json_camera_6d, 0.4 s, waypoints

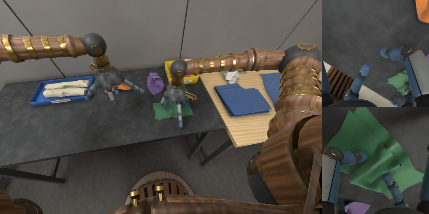R 82 -4 780, 0 59 81, -98 16 -11, 59, tips 0 -40 178, 144 0 159, 0 39 177, -144 0 159. L -242 -59 680, 0 58 81, -17 -80 58, 40, tips 0 30 179, 146 0 158, 0 -30 179, -144 0 160. Base. Head -10 54. Camera 648, 0 -58 -81
{"right": {"position": [0.082, -0.004, 0.780], "rotation": [0.195, 0.793, -0.577, -0.981, 0.160, -0.112], "gripper": 0.059, "thumb": [0.000, -0.040, 0.178], "index": [0.144, 0.000, 0.159], "middle": [0.000, 0.039, 0.177], "ring": [-0.144, 0.000, 0.159]}, "left": {"position": [-0.242, -0.059, 0.680], "rotation": [-0.985, 0.138, -0.104, -0.173, -0.800, 0.575], "gripper": 0.040, "thumb": [0.000, 0.030, 0.179], "index": [0.146, 0.000, 0.158], "middle": [0.000, -0.030, 0.179], "ring": [-0.144, 0.000, 0.160]}, "base": [0.000, 0.000, 0.000], "head": [-0.172, 0.942]}

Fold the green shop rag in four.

{"right": {"position": [0.082, -0.002, 0.782], "rotation": [0.195, 0.792, -0.578, -0.981, 0.159, -0.113], "gripper": 0.096, "thumb": [0.000, -0.059, 0.179], "index": [0.146, 0.000, 0.157], "middle": [0.000, 0.059, 0.179], "ring": [-0.145, 0.000, 0.158]}, "left": {"position": [-0.242, -0.059, 0.680], "rotation": [-0.985, 0.138, -0.105, -0.173, -0.799, 0.575], "gripper": 0.039, "thumb": [0.000, 0.029, 0.179], "index": [0.146, 0.000, 0.158], "middle": [0.000, -0.030, 0.179], "ring": [-0.146, 0.000, 0.157]}, "base": [0.000, 0.000, 0.000], "head": [-0.172, 0.942]}
